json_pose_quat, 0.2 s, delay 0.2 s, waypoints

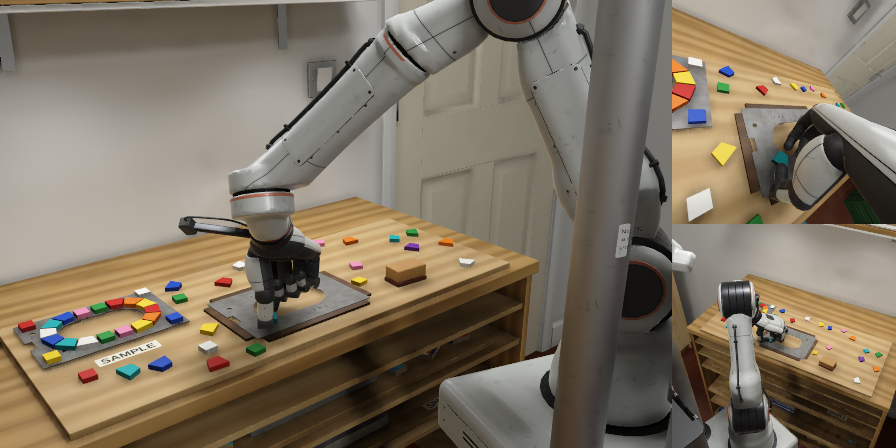R 470 337 18, -1 0 -100, 89 -46 -1, 15, tips 24 41 154, 24 93 157, 9 62 105, -14 57 93, -30 56 84. Base. Camera -536 608 550, 88 -34 -33, -36 -93 -1
{"arm": {"position": [0.470, 0.337, 0.018], "rotation": [0.003, -0.854, -0.520, 0.002], "gripper": 0.015, "thumb": [0.024, 0.041, 0.154], "index": [0.024, 0.093, 0.157], "middle": [0.009, 0.062, 0.105], "ring": [-0.014, 0.057, 0.093], "little": [-0.030, 0.056, 0.084]}, "base": [0.000, 0.000, 0.000]}

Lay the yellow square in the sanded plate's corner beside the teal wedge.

{"arm": {"position": [0.485, 0.303, 0.044], "rotation": [0.002, -0.818, -0.575, 0.003], "index": [0.024, 0.093, 0.156], "ring": [-0.014, 0.057, 0.094]}}
